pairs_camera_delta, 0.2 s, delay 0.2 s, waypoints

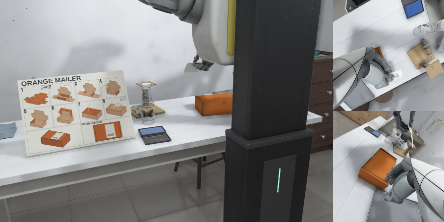R 413 -159 1586, 3 96 27, -98 8 -16, 31, tips 15 27 134, 25 74 136, 6 75 136, -11 75 132. L 140 -234 1467, -47 21 86, -17 -98 14, 0, tips 18 -45 131, 22 -56 132, 7 -58 134, -11 -71 131. Base. Camera 1263, -3 -95 -32

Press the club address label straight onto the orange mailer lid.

R: rotation rx=-0.1 ry=+0.3 rz=-0.2 grip=-1 thumb thumb_x=+0 thumb_y=+0 thumb_z=+0 middle middle_x=+0 middle_y=+0 middle_z=+0 | L: position x=+91 y=+35 z=+12 rotation rx=+0.9 ry=+1.2 rz=+1.2 thumb thumb_x=+5 thumb_y=-25 thumb_z=-13 index index_x=-1 index_y=+14 index_z=-7 middle middle_x=+0 middle_y=+6 middle_z=-2 ring ring_x=+0 ring_y=+0 ring_z=+0 | base forward=+0 left=+0 turn_left=+0.0
